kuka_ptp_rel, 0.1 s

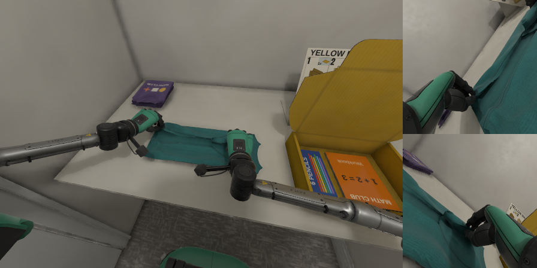R joints 58 34 -87 118 -20 -81 85, 504 -13 44, 57 -1 -82, 82 9 57, 0, tips 17 43 122, 21 58 126, 4 55 125, -13 51 122, -28 53 110. L joints 61 80 -81 114 -11 -19 77, 549 289 36, 52 1 -86, -77 43 -46, 0, tips 16 -43 123, 21 -56 127, 4 -50 124, -12 -47 122, -27 -49 109. Torso joints 221. Base. Head 11 39. Camera 149 17 470, 66 15 -74, 20 -98 -3

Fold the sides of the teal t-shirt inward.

; hold
